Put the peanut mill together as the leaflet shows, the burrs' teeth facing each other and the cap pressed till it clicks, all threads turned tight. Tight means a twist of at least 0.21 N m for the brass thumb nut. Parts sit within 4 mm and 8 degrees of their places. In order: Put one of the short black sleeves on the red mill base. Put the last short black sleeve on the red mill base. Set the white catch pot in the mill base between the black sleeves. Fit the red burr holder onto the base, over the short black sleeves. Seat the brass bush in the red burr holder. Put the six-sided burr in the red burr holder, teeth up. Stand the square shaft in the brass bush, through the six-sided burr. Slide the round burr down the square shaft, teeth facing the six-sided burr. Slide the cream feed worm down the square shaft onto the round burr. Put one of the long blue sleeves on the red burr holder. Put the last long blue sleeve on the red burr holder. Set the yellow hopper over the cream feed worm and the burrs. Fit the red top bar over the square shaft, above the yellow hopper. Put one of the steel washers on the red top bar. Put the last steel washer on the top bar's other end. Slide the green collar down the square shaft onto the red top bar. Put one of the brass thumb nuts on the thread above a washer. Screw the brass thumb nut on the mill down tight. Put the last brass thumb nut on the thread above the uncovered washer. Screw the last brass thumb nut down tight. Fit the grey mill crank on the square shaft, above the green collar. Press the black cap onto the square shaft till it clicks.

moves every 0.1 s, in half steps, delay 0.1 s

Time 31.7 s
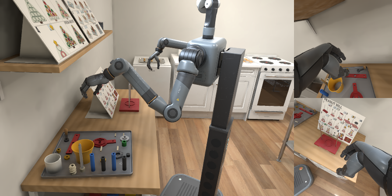C523 R520617678522594473402522497040t517518624i526575625m506575624r485575621e623578687 L432608503467591523586519548034t517479624i526428625m506428624r485428621e538625492

L545576416506476494500
L547578420504478495500
L545578421504476495500e570504495
L546578418506476494500e564498489
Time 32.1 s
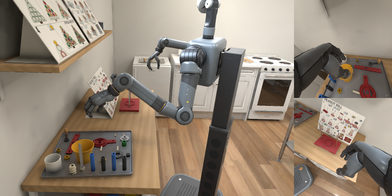C523 R521617678522594473402522497040t517518624i526575625m506575624r485575621e622578687 L441624484467592521576513564034t517479624i526428625m506428624r485428621e554628493

L547578417506476494500e554498500
L547576420506478494500
L547578420506476494500e547490488
L543572424506478494500e540486480
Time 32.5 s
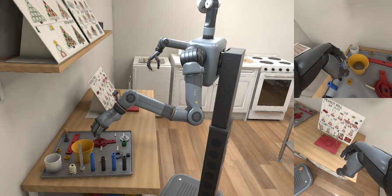C523 R521617678522594473402522497040t517518624i526575625m506575624r485575621e622578687 L451641465467592520563506577034t517479624i526428625m506428624r485428621e566628493

L538564432504482495500e526494493
L527554453503486498500e514500503
L515542474502492499500e511496495
L505524490e506494491
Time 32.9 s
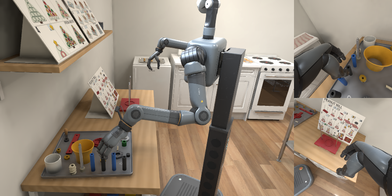C523 R521617678522594473402522497040t517518624i526575625m506575624r485575621e622578687 L459656451468593519552501585034t517479624i526428625m506428624r485428621e573626490

L502508496500498500500e502498496
hold
R500500500
L498500501
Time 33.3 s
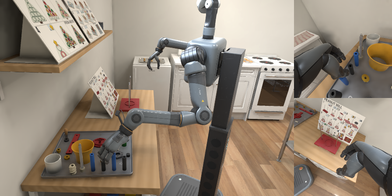C523 R521617678522594473402522497040t517518624i526575625m506575624r485575621e622578687 L460659449468593518550500586034t517479624i526428625m506428624r485428621e574626489

L493504504
L488512507
L483520510
L481524512502500499500
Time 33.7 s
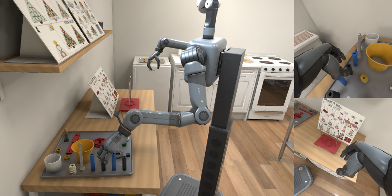C523 R521617678522594473402522497040t517518624i526575625m506575624r485575621e622578687 L458661450468593518550501586034t517479624i526428625m506428624r485428621e572626490

L486524508
L493524504
L498520501
L500512500
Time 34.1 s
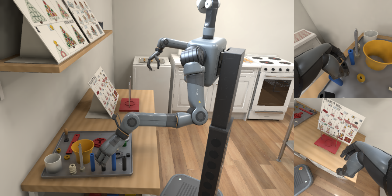C523 R520617678522594473402522497040t517518624i526575625m506575624r485575621e622578687 L456666452468593519551500586034t517479624i526428625m506428624r485428621e570627491

L500508500
hold
L500500500
hold
hold
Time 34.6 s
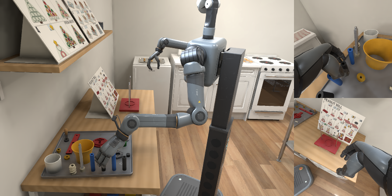C523 R520617678522594473402522497040t517518624i526575625m506575624r485575621e622578687 L456668452468593519550500586034t517479624i526428625m506428624r485428621e569627492

hold
hold
L502498499
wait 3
Lt500495500i500505500m500505500r500505500
hold
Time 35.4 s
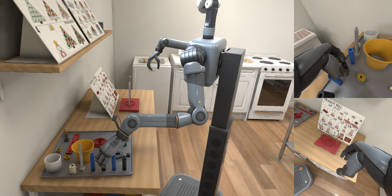C523 R521617678522594473402522497040t517518624i526575625m506575624r485575621e622578687 L456667452468593519550500586034t517479624i526428625m506428624r485428621e570627492

Lt500495500m500505500r500505500
Lt500496500i500505500m500505500r500505500
Lt500496500i500505500m500505500r500505500
Lt500496500m500505500r500505500
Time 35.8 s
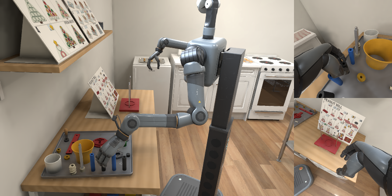C523 R521617678522594473402522497040t517518624i526575625m506575624r485575621e622578687 L456667452468593519550500586022t517473624i525434625m506435625r486434621e570627492

Lt500496500i500505500m500505500r500505500
Lt500496500i500505500m500505500r500505500
Lt499500500i500505500m500505500r500505500
Lt500498500i500501500m500501500r501506500
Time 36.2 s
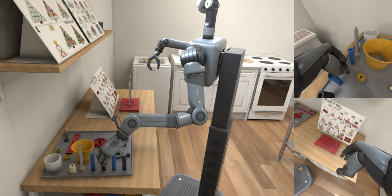C523 R521617678522594473402522497040t517518624i526575625m506575624r485575621e622578687 L456667452468593519550500586014t517470624i525439625m506440625r486440621e570627492

Lt501492498i500503499m500501499
Lt502485496i500505498m500501499
Lt502482494i499509497m500504498
Lt501485495
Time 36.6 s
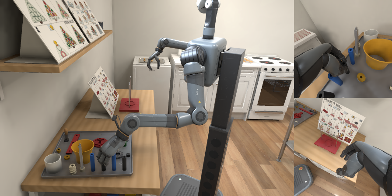C523 R521617678522594473402522497040t517518624i526575625m506575624r485575621e622578687 L456667452468593519550500586012t517468623i525439625m506440625r487445621e570627492

L500498500t502485495i499511496m500506497r500501500
L500492500t502486496
L500482500
L500472500m500506498
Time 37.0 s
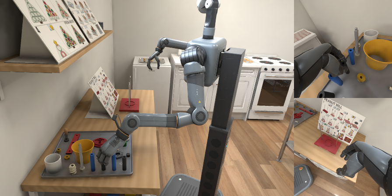C523 R520617678522594473402522497040t517518624i526575625m506575624r485575621e622578687 L456666452468593519550500586011t516467623i525439625m506440624r487446621e570627492

L500468500
L500470500
L500478500
L500490500
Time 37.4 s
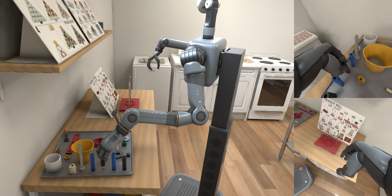C523 R521617678522594473402522497040t517518624i526575625m506575624r485575621e622578687 L456660452468593519550500586011t516467623i525440625m506440625r487446621e570627491

hold
hold
L500476500
L500454507500502500500
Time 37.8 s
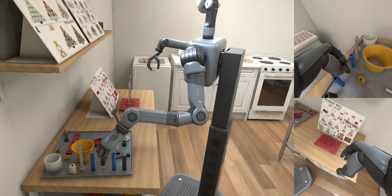C523 R520617678522594473402522497040t517518624i526575625m506575624r485575621e622578687 L456659452468593519550499586011t516467623i525440625m506440625r487446621e570627490

L504444537499506498500t504485496i499510497e506494491
L506442571499512498500e512498500
L508452596498514501500e515502512
L509466610498516501500e516504514
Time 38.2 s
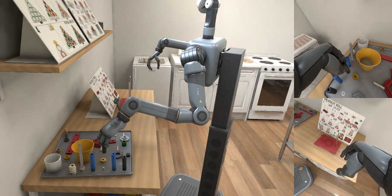C523 R520617678522594473402522497040t517518624i526575625m506575624r485575621e622578687 L457646462469593520556500583011t517467624i525439625m506440625r487446621e571626489

L509470614499518498500e517496497
L510474611499518498500e510492489
L510474611500518500500e501500502
L508472612502518499500e491508512
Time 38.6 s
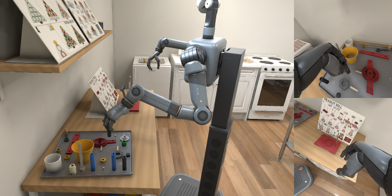C523 R521617678522594473402522497040t517518624i526575625m506575624r485575621e622578687 L459640487472593522566502575011t517467624i525439625m506441625r487446621e574626490

L508472612501518497500e483508515
L509472614499518498500e477510516
L508472612500516500500e471512518
L508472612500516500500e462512519
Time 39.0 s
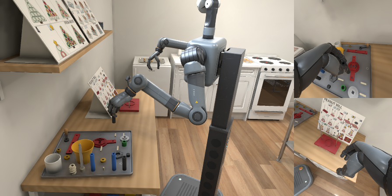C523 R521617678522594473402522497040t517518624i526575625m506575624r485575621e622578687 L461633513475594525575502566011t517467624i525439625m506441625r487446621e571627493

L507472611499518498500
L508472612499518498500
L508472612500518500500
L507472611502518499500
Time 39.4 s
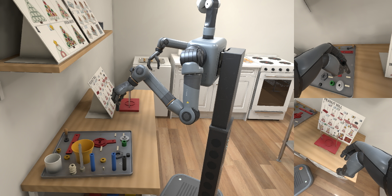C523 R520617678522594473402522497040t517518624i526575625m506575624r485575621e622578687 L463627537479594527583503556011t517467624i525439625m506441625r487446621e561630498

L508472612501518497500e439506542
L510470611499518498500
L508472612500518500500
L508472612500518500500e440496558
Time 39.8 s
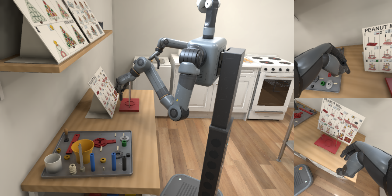C523 R520617678522594473402522497040t517518624i526575625m506575624r485575621e622578687 L465621562483594529589503545011t518467624i525439625m506441625r487446621e549631508

L509470614500518500500e424486544
L507470611500516500500e429482548
L507470611500516500500e429474553
L510470611501518497500e435470554
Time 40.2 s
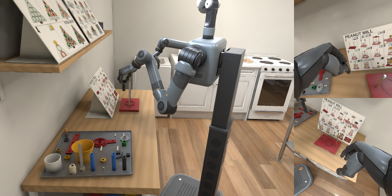C523 R520617678522594473402522497040t517518624i526575625m506575624r485575621e622578687 L467614587487595530594503533011t518467624i525439625m506441625r487446621e534629520

L509470610499518498500t501486495e434462553
L510470611500518500500e436458556
L507472611500516500500e440452556
L507470611502516499500e443444556
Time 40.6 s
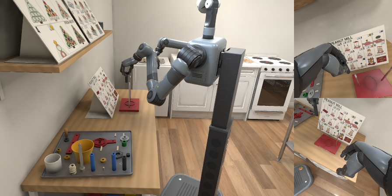C523 R521617678522594473402522497040t517518624i526575625m506575624r485575621e622578687 L470608612491595530598503520011t517467623i525439625m506441625r487446621e519621533

L508470612502518499500e442436554
L508470612502518499500e446430554
L508470612502518499500e453422557
L509476607502518499500e461420552
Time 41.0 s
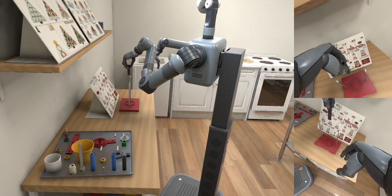C523 R520617678522594473402522497040t517518624i526575625m506575624r485575621e622578687 L472602637495595530600503508011t516467623i525440625m506441625r487446621e506607546

L506508583502514499500e475444532
L505540553502508499500e486472508
L501550525e496498493
L499542506503502501500t503486496m500506497e501512490
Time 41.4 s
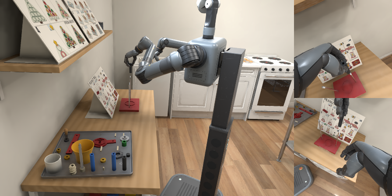C523 R521617679522594473402522497040t517518624i526575625m506575624r485575621e622578687 L473605653498596529600502499011t516467623i525440625m506441625r487446621e500594553

L501526497e503512489
hold
hold
L500500500
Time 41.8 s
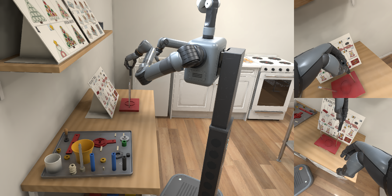C523 R520617678522594473402522497040t517518624i526575625m506575624r485575621e622578687 L473610653498595530600503499011t517467623i525440625m506441625r487446621e501595552

hold
hold
L499500498
L497500499
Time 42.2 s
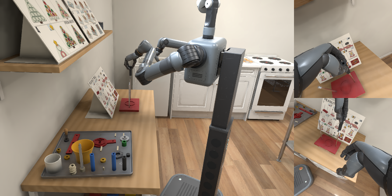C523 R520617678522594473402522497040t517518624i526575625m506575624r485575621e622578687 L473610653498595530600503499011t517467623i525440625m506441625r487446621e500595552

hold
hold
hold
L502502499
L503506498501500502500
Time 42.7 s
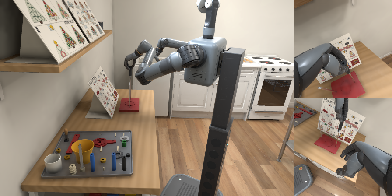C523 R521617678522594473402522497040t517518624i526575625m506575624r485575621e622578687 L473610653498595530600503499011t517467623i525440625m506441625r487446621e500595552

L502508499504500502500
L499506498
L499506498500500500500
L502510499
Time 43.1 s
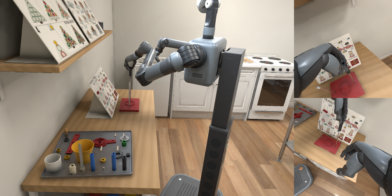C523 R521617678522594473402522497040t517518624i526575625m506575624r485575621e622578687 L473611653497595532600504499011t517467623i525440625m506441624r487446621e501596551

L500500500500500500500
hold
hold
hold
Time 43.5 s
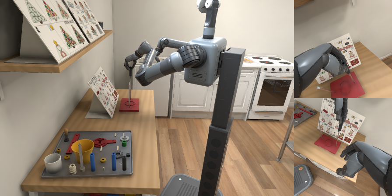C523 R521617678522594473402522497040t517518624i526575625m506575624r485575621e622578687 L473611653497595532600504499011t517467623i525440625m506441624r487446621e501597551

hold
hold
hold
L499498498
L499496498
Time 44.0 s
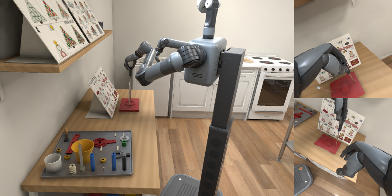C523 R521617678522594473402522497040t517518624i526575625m506575624r485575621e622578687 L473611653497595532600504499011t517468623i525440625m506441624r487446621e501597551

L500496500498500501500
L502496499499500503500
L502500499499500503500
L502504499
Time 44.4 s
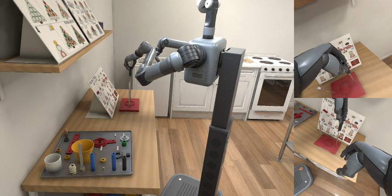C523 R520617678522594473402522497040t517518624i526575625m506575624r485575621e622578687 L473611653496595531600505499011t517468623i525440625m506441624r487446621e501596551

L500504500
L500504500
L499506498
L500510500
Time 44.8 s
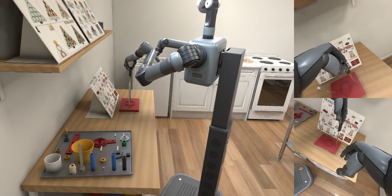C523 R520617678522594473402522497040t517518624i526575625m506575624r485575621e622578687 L473612653495595531600505499011t517468623i525440625m506441624r487446621e501597551

hold
L502502499
hold
hold
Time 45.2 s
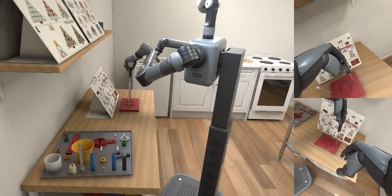C523 R521617678522594473402522497040t517518624i526575625m506575624r485575621e622578687 L473613653495595531600505499011t517468623i525440625m506441624r487446621e501597551

hold
hold
hold
L501498502
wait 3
L499514498
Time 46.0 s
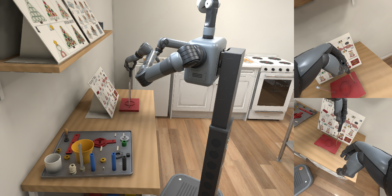C523 R521617678522594473402522497040t517518624i526575625m506575624r485575621e622578687 L473613653495595531600505499011t517468623i525440625m506441624r487446621e501597551

L499532498
L499550498502500499500
L499564498
L499568498e509518488
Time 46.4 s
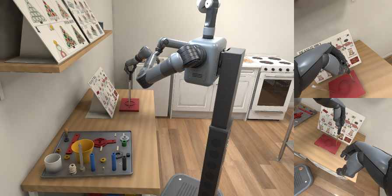C523 R521617678522594473402522497040t517518624i526575625m506575624r485575621e622578687 L473621653496595532600505499011t517468623i525440625m506441624r487446621e502600549

L502570499e508516490
L500570500e512518493
L500570500e513518494
L502568499e513516494
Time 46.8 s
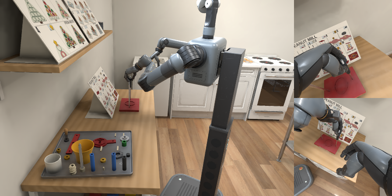C523 R520617678522594473402522497040t517518624i526575625m506575624r485575621e622578687 L473637653496595532600505499011t517468623i525440625m506441624r487446621e505604547

L502568499e512516497
L502568499
L502568499
L500560500
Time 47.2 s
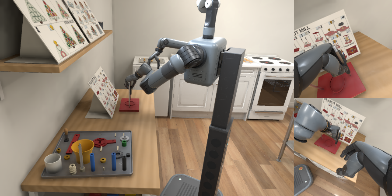C523 R520617678522594473402522497040t517518624i526575625m506575624r485575621e622578687 L473652653496595532600505499011t517467623i525440625m506441624r487446621e508607546

L502550499
L502534499
L500520500t503486496i499511496
L502510499
